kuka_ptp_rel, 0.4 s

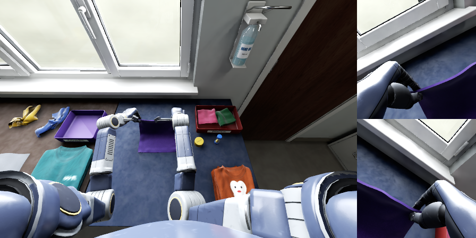R joints 105 -39 -106 77 -37 -44 6, 554 27 117, 15 10 -98, 99 0 15, 0, tips 15 38 126, 16 52 126, 6 45 63, -10 43 56, -22 42 51. L joints 48 16 -41 86 31 -55 -8, 553 237 117, 15 -25 -96, -99 0 -15, 0, tips 13 -41 125, 17 -53 126, 6 -45 63, -10 -43 56, -22 -42 51. Torso joints 663. Base. Head 0 54. Camera 106 2 754, 58 0 -81, 0 -100 0

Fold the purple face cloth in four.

R: PTP_REL {A1 -5.58, A2 5.07, A3 3.52, A4 -0.34, A5 0.53, A6 7.62, A7 4.59}
L: PTP_REL {A1 3.32, A2 -6.51, A3 0.26, A4 -0.74, A5 2.85, A6 7.11, A7 -9.56}
L: GRIP(0.3)
